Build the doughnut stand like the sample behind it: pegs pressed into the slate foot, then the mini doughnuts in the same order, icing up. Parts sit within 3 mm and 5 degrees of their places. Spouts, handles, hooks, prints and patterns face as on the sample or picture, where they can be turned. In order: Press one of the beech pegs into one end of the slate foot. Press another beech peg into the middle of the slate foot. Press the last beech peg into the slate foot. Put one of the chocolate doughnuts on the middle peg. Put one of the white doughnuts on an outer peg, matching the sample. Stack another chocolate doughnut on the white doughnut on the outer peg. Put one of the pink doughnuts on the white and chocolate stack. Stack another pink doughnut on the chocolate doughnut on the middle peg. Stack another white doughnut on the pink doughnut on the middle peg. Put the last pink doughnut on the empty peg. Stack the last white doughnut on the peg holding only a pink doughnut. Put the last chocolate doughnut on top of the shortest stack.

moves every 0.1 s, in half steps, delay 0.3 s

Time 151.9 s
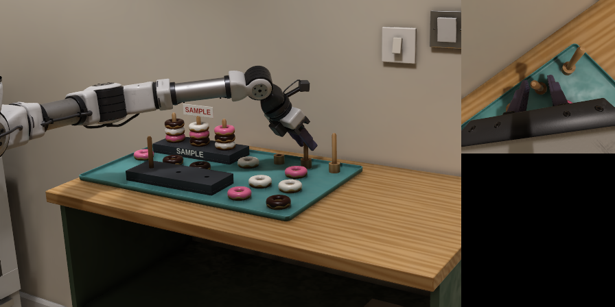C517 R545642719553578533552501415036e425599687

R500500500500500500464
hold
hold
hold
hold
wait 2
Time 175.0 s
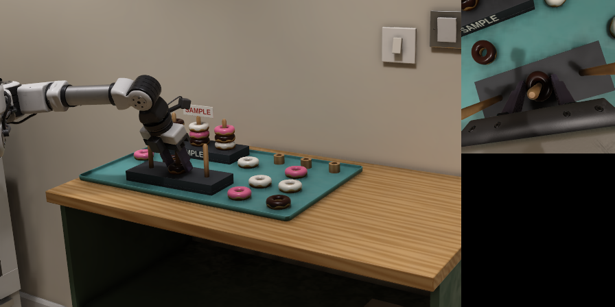C517 R464646701527590534578500438063e361598703

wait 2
R502486501
R506470501
R519458506503496499500
R537458516506490497500
R563468527509484496500
R584482534512478495500
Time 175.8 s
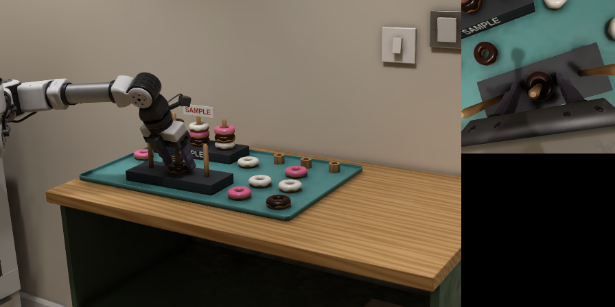C517 R464642701527590534578500438068e362596704

R596492541515476494500
R600496543515474493500
R600496543515474493500
R599498540514474492500
R584510534513478493500
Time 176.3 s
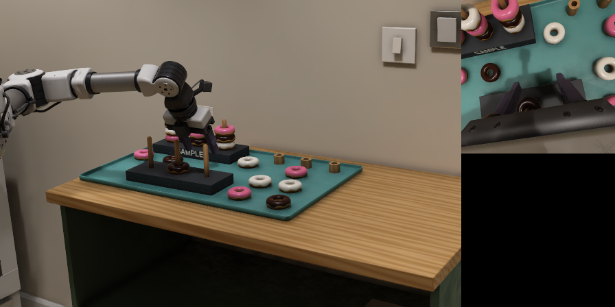C517 R483637710524585546587502452068e384591703

R564522528513480493500
R538528518509486496500
R518528510506492497500
R505520503504496497500
hold
